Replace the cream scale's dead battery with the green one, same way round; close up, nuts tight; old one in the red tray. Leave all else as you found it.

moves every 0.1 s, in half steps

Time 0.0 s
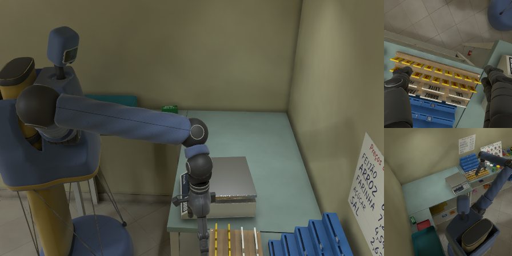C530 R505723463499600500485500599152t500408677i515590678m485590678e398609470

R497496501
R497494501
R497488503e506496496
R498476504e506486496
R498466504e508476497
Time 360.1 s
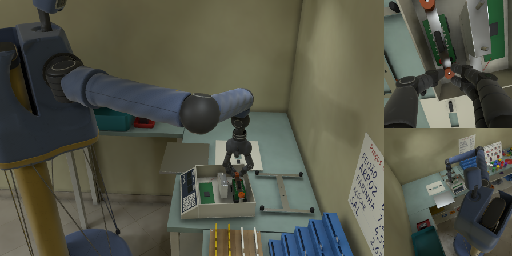C530 R550745575500600500404500528012t500482676i515515677m485517677e505623484

R496490500500496500500t500499500i500501500m500501500
R497490503500486500500t500498500i500503500m500503500
R497492503500454500500t500498499i500503500
R497494503500420500500e502492505
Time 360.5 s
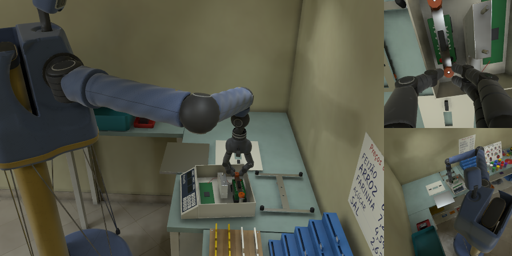C530 R550744575500600500401500513017t500479676i515517677m485520678e505622483

R499498502498404499500t500498500i500503500m500502500
R498500504498400499500t500498501i500504501m500502500
R497502503500418500500t500498501i500504501e504494506
R497502501500456500500
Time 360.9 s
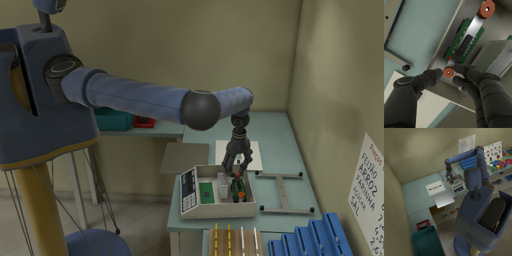C530 R550745575500600500414499448022t500477676i515521677m485522678e505620485

R497500501t500499500m500501500
hold
R498498499
hold
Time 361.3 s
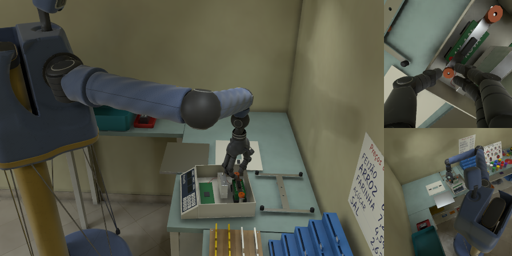C530 R550746575500600500417500444024t500476676i515522678m485523678e505620485

hold
R497496501501502498500t500504500i500496500m500496500
R497496501501504498500
R498496499500506500500t500504500i500496500m500496500
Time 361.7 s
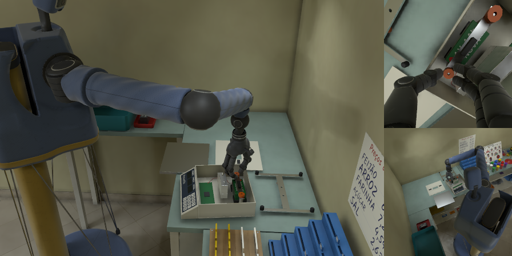C530 R550746575500600500417500445019t500478676i515520678m485520678e505620484

R497496501500508500500t500501500i500500499m500500499
R497496501500512500500t500506498i500497499m500497499
R497498501500514500500t500508496i500495498m500495498
R498498499500516500500t500506497i500497499m500496499
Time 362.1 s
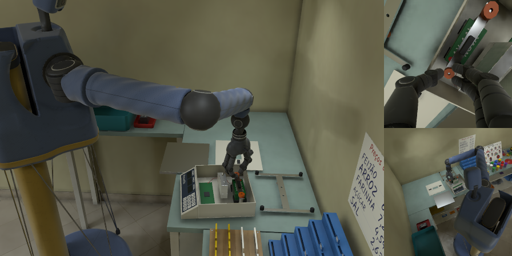C530 R550746575500600500412500452015t500480676i515517677m485519677e505621484

R496496498500520500500t500507498i500496499m500495499
R496496498500530500500t500509497i500495499m500493498
R496496500500542500500t500511496i500494498m500492497
R496498500500548500500t500513495i500494498m500490496
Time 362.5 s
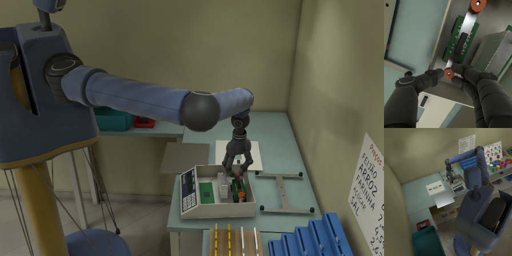C530 R550745575500600500404500471014t500480676i515515677m485519677e505622484

R497498501500544500500t500514495i500494498m500488496e501506503
R497498503500528500500t500515494i500494498m500486495
R497496503
Ri500494498m500485495
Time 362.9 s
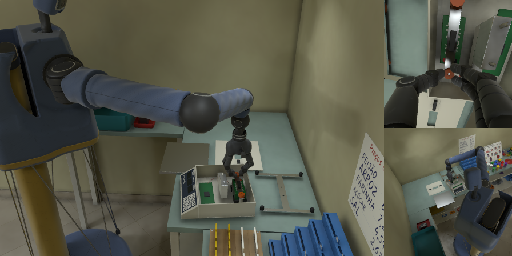C530 R550745574500600500400500492011t500482675i515513676m485519677e505622484

R497498503
Rt500511496i500495498m500489496
Rt500504499i500498500m500496499
Rt500499500i500501500m500501500
Rt500498500i500502500m500502500
Rt500498500i500503500m500503500
hold
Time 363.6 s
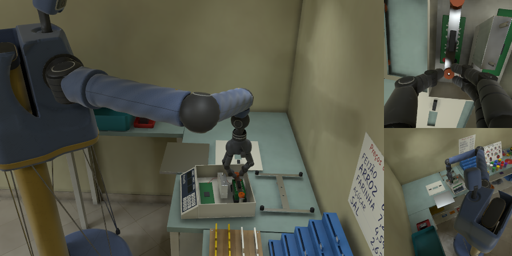C530 R550745575500600500400500492016t500480676i515516677m485521678e505622484

Rt500499500
R497496501i500501500m500499500
Rt500499499
Rt500500499i500500499
R497492501
R497474501500496500500
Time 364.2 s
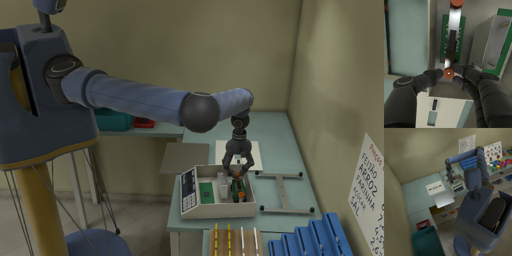C530 R550745575500600500400500492018t500479675i515517676m485521678e505622484

R496458498500486500500t500500501i500502501
R496456483500464500500t500499501i500504501m500501500
R497462466500440500500t500498501i500505502
R497478451498424499500t500498501e475490467
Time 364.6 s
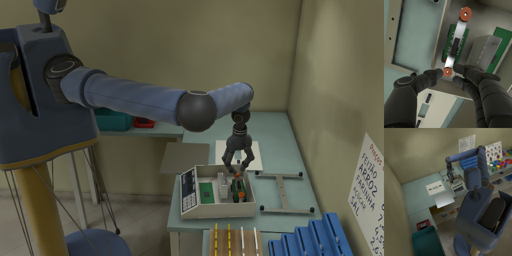C530 R550737571500600500405500468021t500478676i515520677m485522678e502619479

R498490445498416499500m500501500e472492464
R499498443498412499500e473500466
R497498442498412499500t500499500i500501500e470504463
R497498442498414499500e467504460
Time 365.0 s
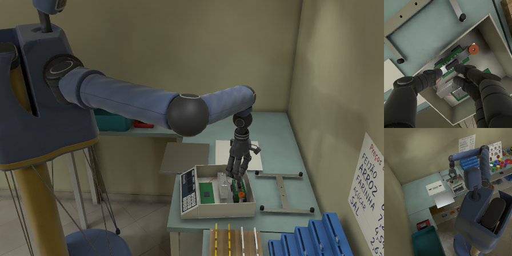C530 R550737559500600500443500418023t500476677i515522678m485523678e496618471

R497496442500412500500e467506461
R498496445499418502500e472508468
R497498451498426499500e473506471
R499498458498436499500
